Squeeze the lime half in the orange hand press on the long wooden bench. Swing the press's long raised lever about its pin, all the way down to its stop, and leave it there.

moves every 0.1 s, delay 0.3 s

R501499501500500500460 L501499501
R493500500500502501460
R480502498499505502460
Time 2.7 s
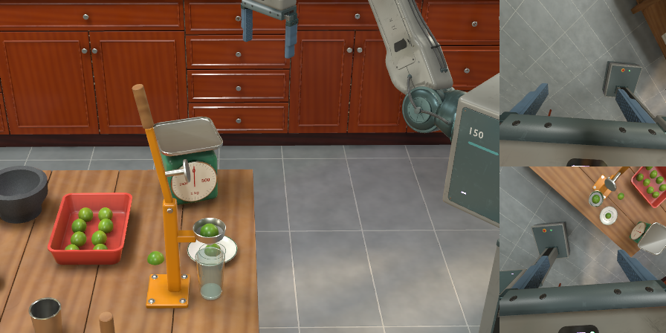C533 R511680646500600500428500569110e569643714 L697681442500600500428500569110e739647520

R464505496498509503500
R451508494498513504460
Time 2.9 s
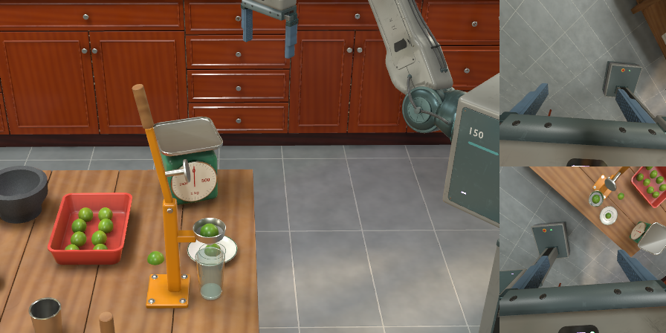C533 R511680646500600500428500569110e569643714 L697681442500600500428500569110e739647520

R440509492498516505460
R433510491497518506460
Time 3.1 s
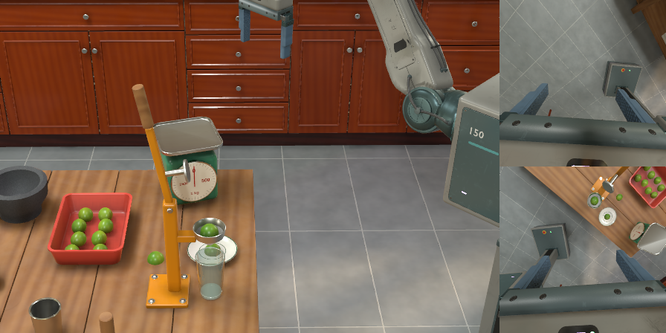C533 R507681646499600499430499572085e566643712 L698681442500600500428500569110e739647520

R429511491497519506460
R427512492497519506474
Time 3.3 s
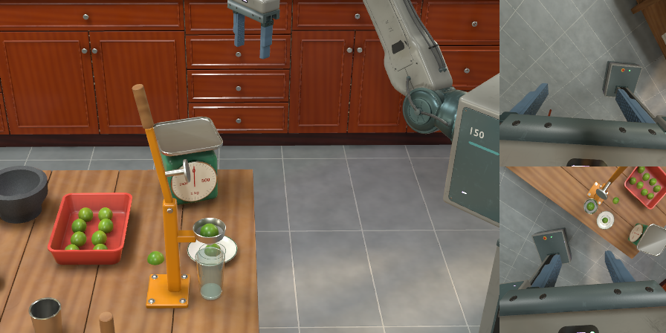C533 R498682645496600498437499577058e562643709 L697681442500600500428500569110e739647520

R426512493497520507500
R426512493497520507500
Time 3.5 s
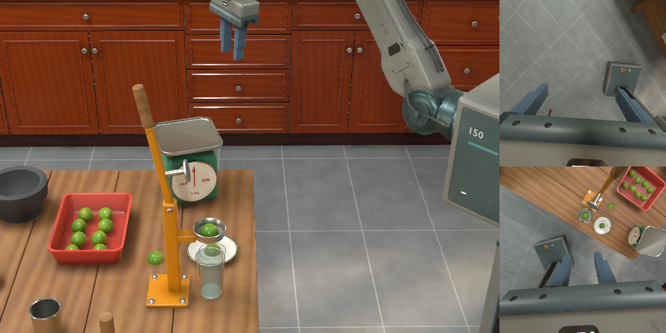C533 R486684643493600497445498583018e557643705 L697681442500600500428500569110e739647520

R426513494497520507500
R426513495497519507500
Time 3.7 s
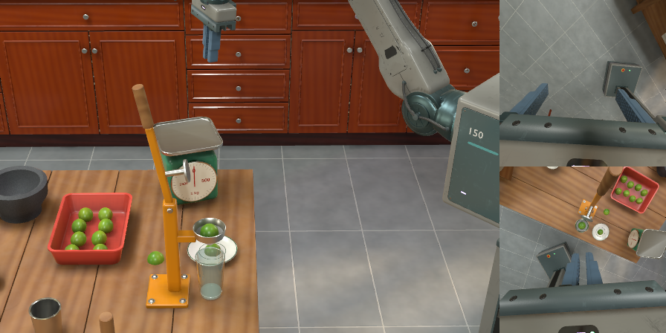C533 R475686642490599497454498589010e551644699 L697681442500600500428500569110e739647520

R426514496497519507500
R427515496497519507500
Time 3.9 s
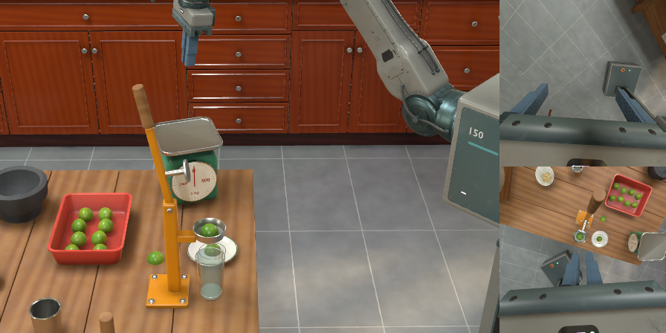C533 R463688641486599497464498593010e546645693 L697681442500600500428500569110e739647520

R435521497498519507500
R447529498498518507500
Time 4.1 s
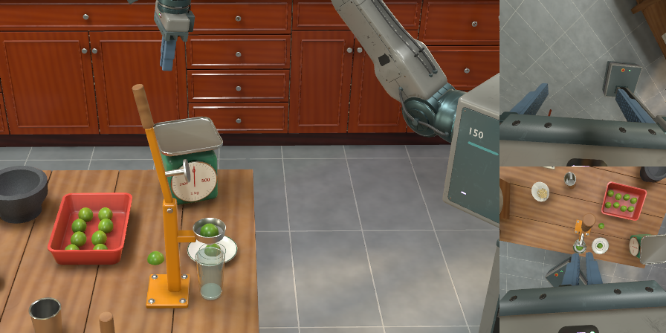C533 R451691641483598497474498597010e540647686 L697681442500600500428500569110e739647520

R464536499498514506500
R479539501498509504500
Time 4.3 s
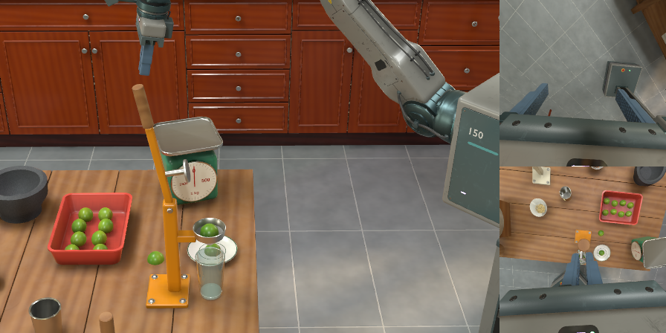C533 R440694640480598498485499599010e534650678 L697681442500600500428500569110e739647520

R491536502 L502498503
R497530502
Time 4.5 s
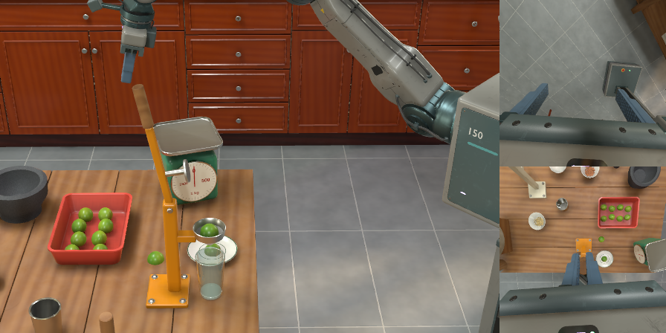C533 R433699640476597499494499600010e530653675 L697681442500600500428500569110e739647520

R500520501500501501500
hold
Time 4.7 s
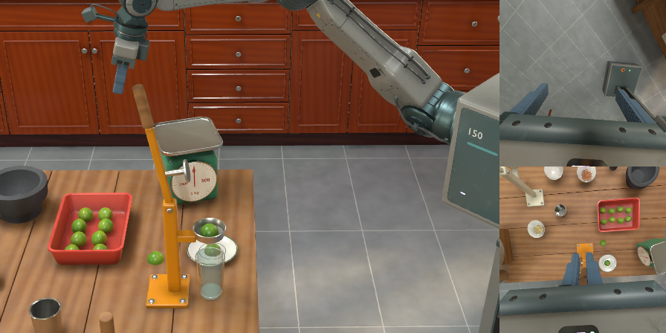C533 R430706640475597499497500600010e528655676 L697681442500600500428500569110e739647520

hold
hold
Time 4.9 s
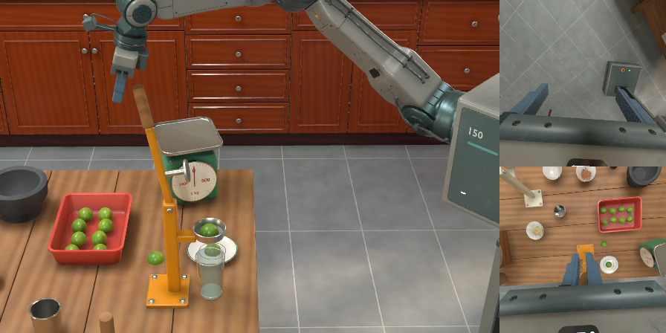C533 R430710641474597499498500600010e528656677 L697680442500600500428500569110e739647520

R501499501
hold
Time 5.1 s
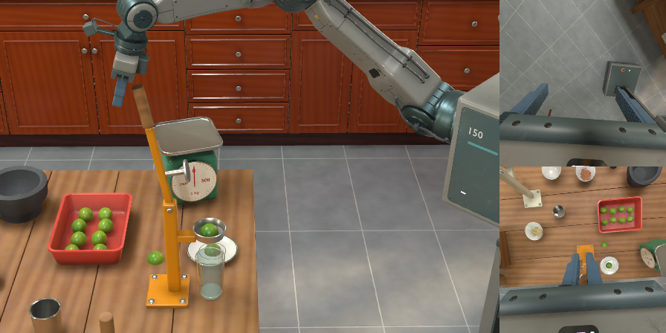C533 R430711640474597499498500600010e528656677 L697681442500600500428500569110e739647520

hold
hold
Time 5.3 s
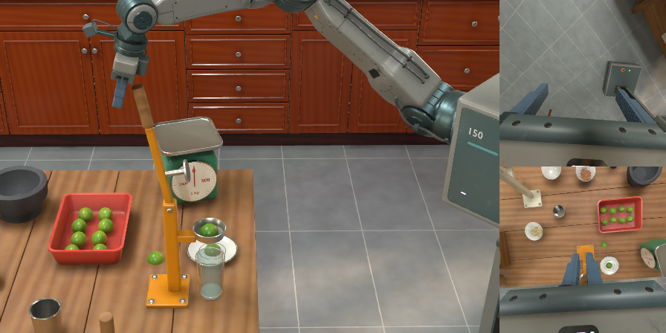C533 R430711640474597499498500600010e528656677 L697681442500600500428500569110e739647520

hold
R502498502
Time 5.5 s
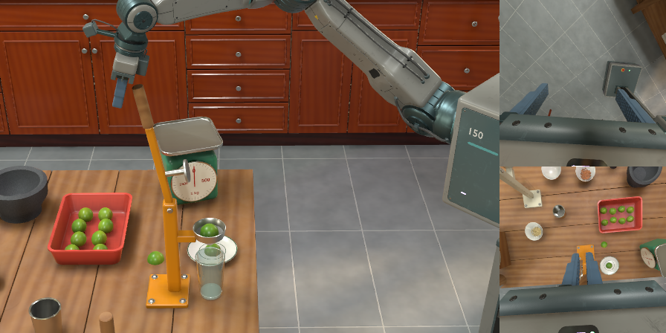C533 R430711640474597499498500600010e528656677 L697681442500600500428500569110e739647520

hold
hold
hold
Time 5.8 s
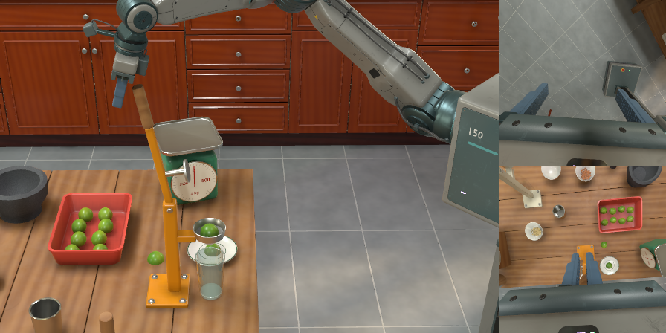C533 R430711640474597499498500600010e528656677 L697681442500600500428500569110e739647520

hold
hold
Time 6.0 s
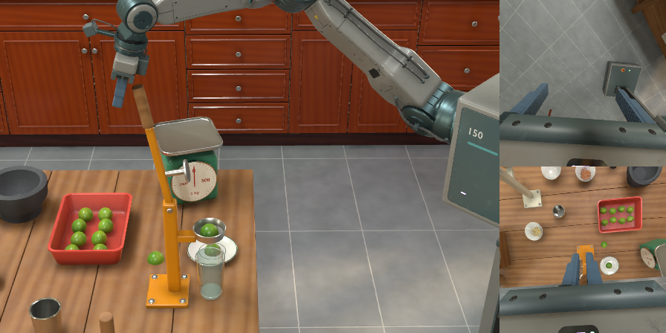C533 R430711640474597499498500600010e528656677 L697681442500600500428500569110e739647520

R502498500
R508497500
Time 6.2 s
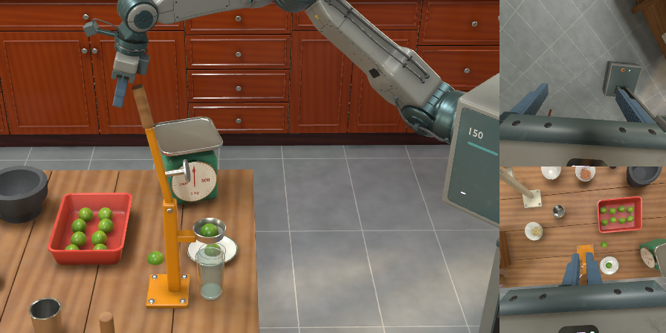C533 R430711641474597499498500600010e528656677 L697681442500600500428500569110e739647520

R517495499
R529493501501500499500
R540492502502500498500
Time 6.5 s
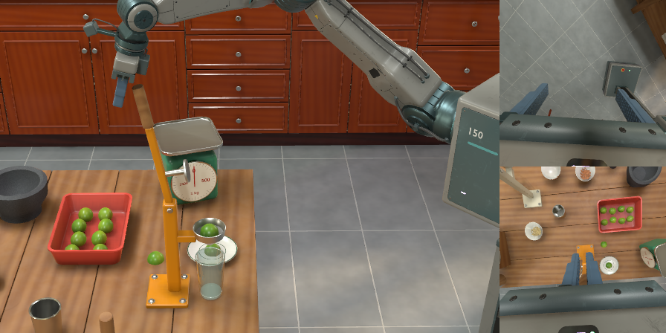C533 R431711640474597499498500600010e528656678 L697681442500600500428500569110e739647520

R552493504503500497500
R564494504503500497500
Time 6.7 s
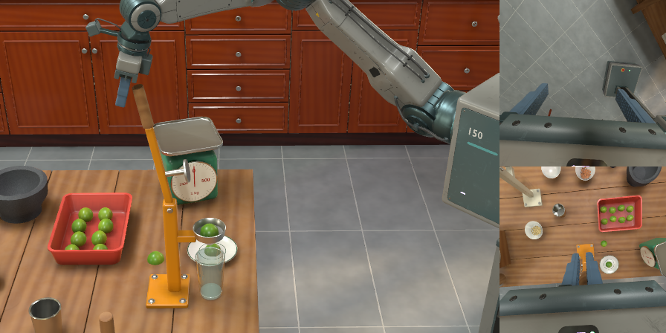C533 R434710640474597500498500600010e530655680 L697681442500600500428500569110e739647520

R573498504504500497500
R577502504504500496500
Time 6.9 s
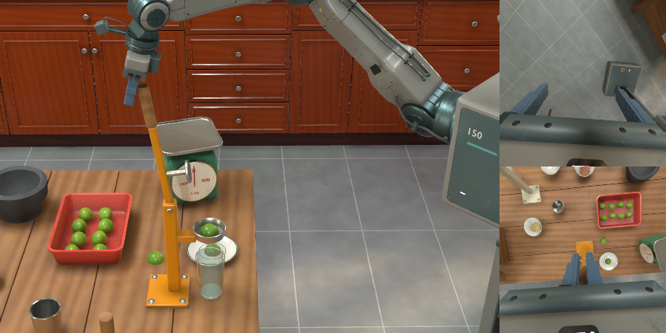C533 R440709640475597501498498600010e533653685 L696681442500600500428500569110e739647520

R578508504505500496500
R577513503505500496500
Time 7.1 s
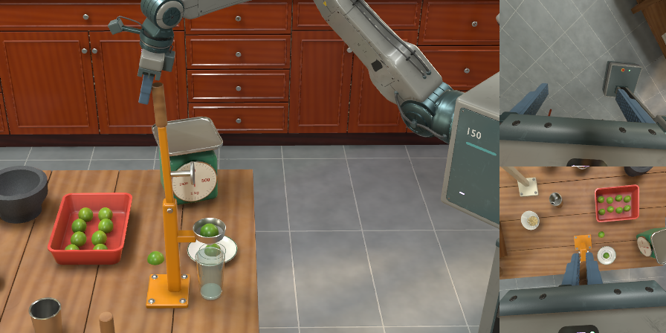C533 R450709641477597503498497600010e538651691 L696681442500600500428500569110e739647520

R575520502506501495500
R574525502506501495500
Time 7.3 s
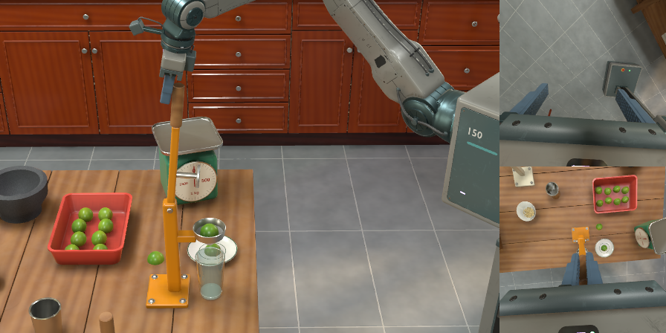C533 R462709641479598505498495600010e542651698 L697680442500600500428500569110e739647520

R572532502505501494500
R569537502505501494500
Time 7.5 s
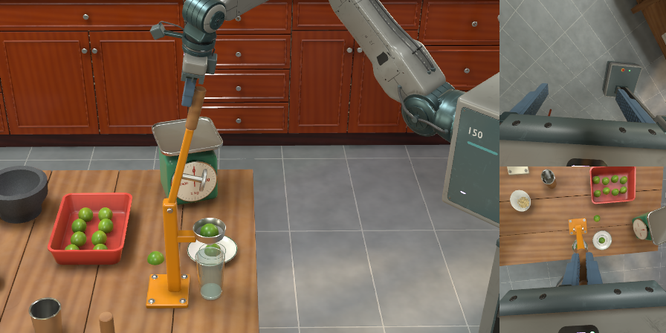C533 R473712641480598508498492600011e545652704 L697681442500600500428500569110e739647520

R565543502505501494500
R561547501505501494500
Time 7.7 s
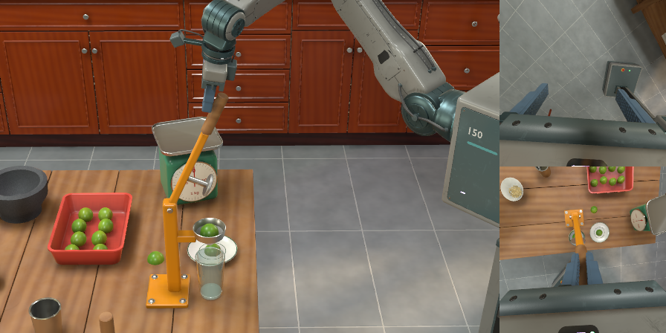C533 R484716641483598511498488599011e547653708 L697681442500600500428500569110e739647520

R557552501503501494500
R553557501502500494500
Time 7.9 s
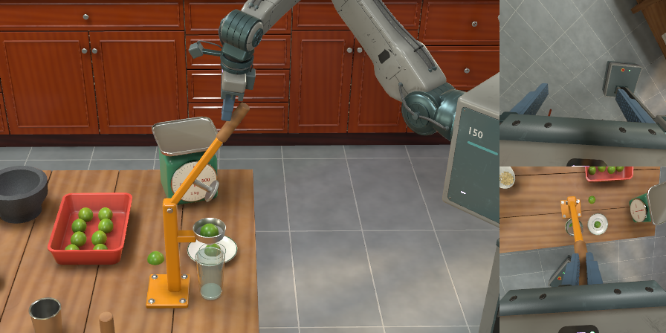C533 R494722641485598514498486599011e547656711 L697680442500600500428500569110e739647520

R547561501500500494500
R542564501500501494500
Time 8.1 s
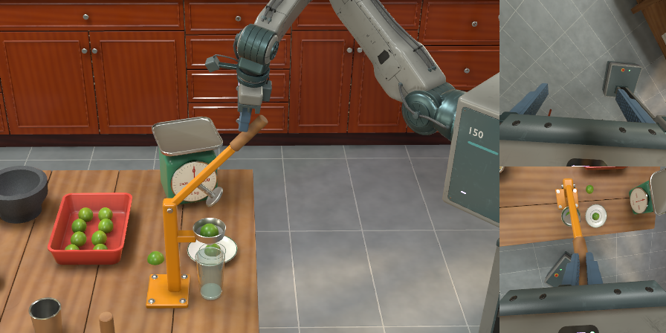C533 R502730642488598517498483599011e545660714 L697681442500600500428500569110e739647520

R536567501500501494500
R531568500500501494500
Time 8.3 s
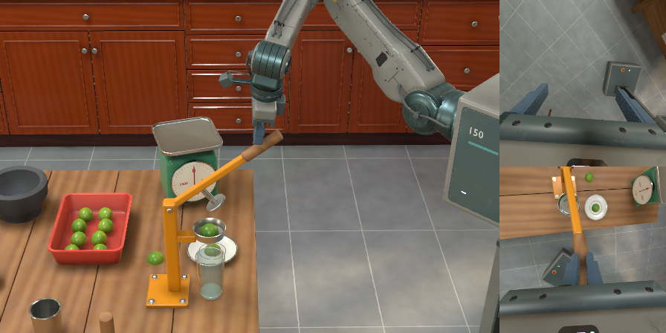C533 R510739642490598518498482598011e542666717 L697681442500600500428500569110e739647520

R524567500499501495500
R519564500499501495500
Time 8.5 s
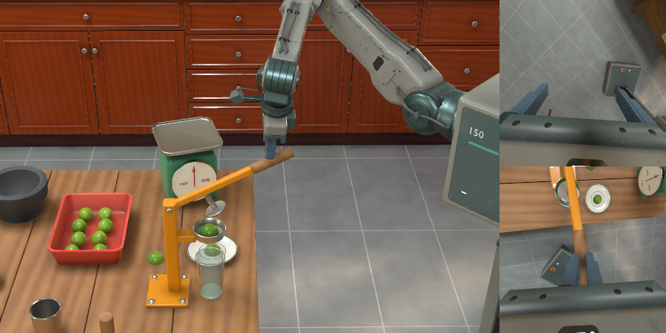C533 R517751642493598518498482598011e537675718 L697681442500600500428500569110e739647520

R513557500499501496500
R509548500499501496500
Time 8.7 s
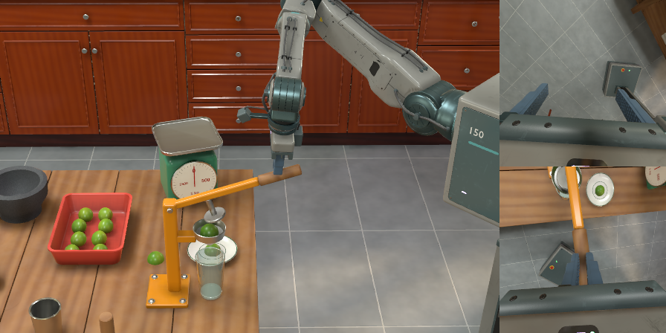C533 R520759642495598518497482598011e532683719 L697681442500600500428500569110e739647520

R506537499
R504527499
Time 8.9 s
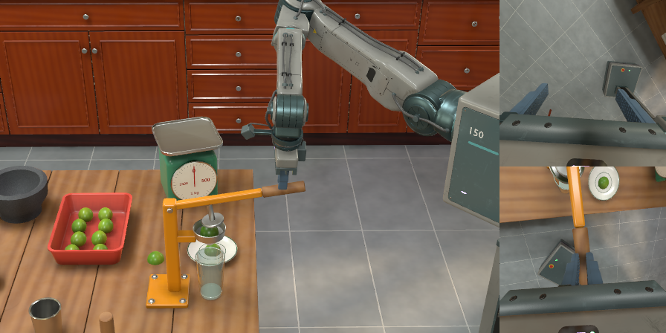C533 R522769642497598518497482598011e529690719 L697681442500600500428500569110e739647520

R503520500
R503515500
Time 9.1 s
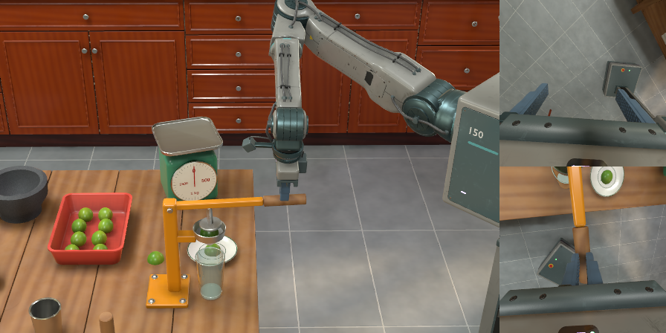C533 R522774642499598518497482598011e527692718 L697681442500600500428500569110e739647520

hold
hold
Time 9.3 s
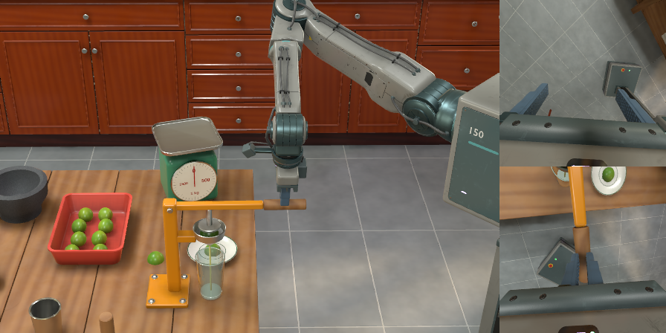C533 R523776642499598518497482598011e527691716 L698681442500600500428500569110e739647520

hold
R505496500498501499540
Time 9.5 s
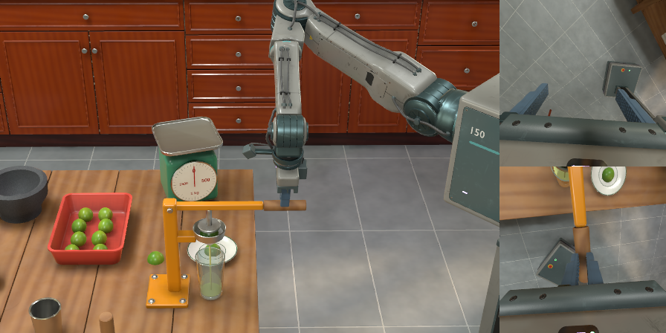C533 R523776642498598519498481598011e527691716 L698681442500600500428500569110e739647520

R508478500498501499540
R511457500498501499540
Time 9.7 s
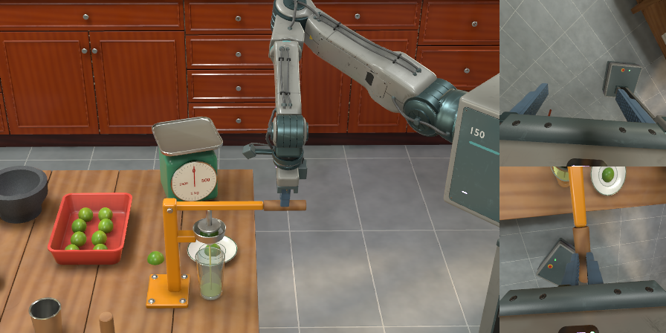C533 R523776642498598519497481598011e527691716 L698681442500600500428500569110e739647520

R511440501499500499540
R512433502500500500540
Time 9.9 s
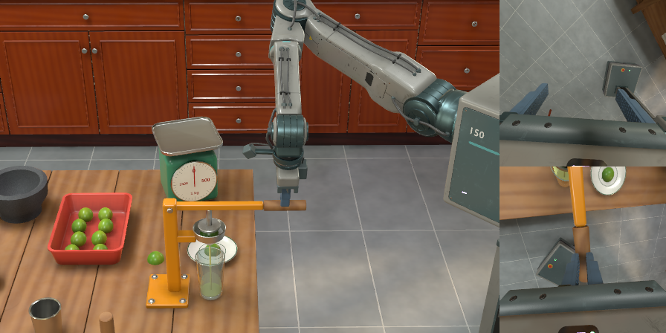C533 R523775641499598518498482598010e527693718 L697681442500600500428500569110e739647520

R512435502500500500540
R510444501500500500540
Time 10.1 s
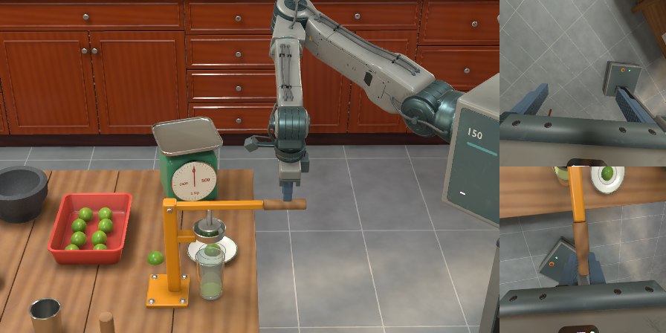C533 R525767641499599517498483599038e530690720 L696680442500600500428500569110e739647520

R508457501500500499540 L501500500
R504473501500500499535
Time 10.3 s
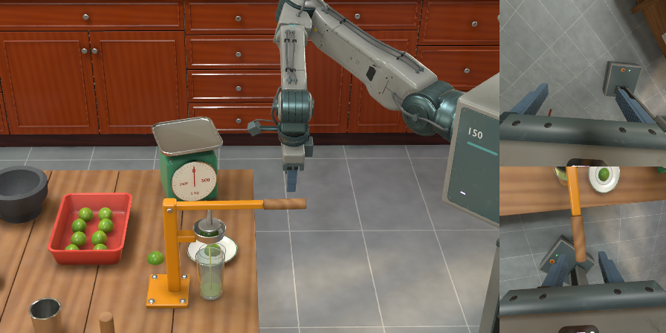C533 R527756641499599517498483598054e534682720 L697680442500600500428500569110e739647520

hold
hold
